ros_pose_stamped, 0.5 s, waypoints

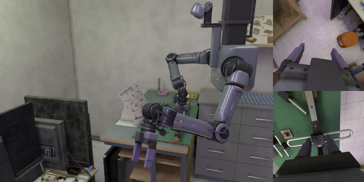R 266 -178 84, 0 0 -100, -97 25 0, 50. L 524 622 243, 21 42 -88, 53 -81 -27, 94. Base. Camera 473 1400 769, 8 -96 -28, -100 -8 -2
right_pose: {position: {x: 0.2657, y: -0.1782, z: 0.0840}, orientation: {x: 0.614, y: -0.789, z: 0.001, w: 0.001}}
right_gripper: {position: 0.0503}
left_pose: {position: {x: 0.5243, y: 0.6222, z: 0.2428}, orientation: {x: -0.937, y: -0.250, z: -0.159, w: 0.184}}
left_gripper: {position: 0.0940}
base: {forward: 0.0000, left: 0.0000, turn_left: 0.000}

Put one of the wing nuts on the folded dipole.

right_pose: {position: {x: 0.2840, y: -0.1623, z: 0.1635}, orientation: {x: 0.734, y: -0.679, z: 0.001, w: -0.001}}
right_gripper: {position: 0.0413}
left_pose: {position: {x: 0.5242, y: 0.6218, z: 0.2426}, orientation: {x: -0.937, y: -0.250, z: -0.159, w: 0.184}}
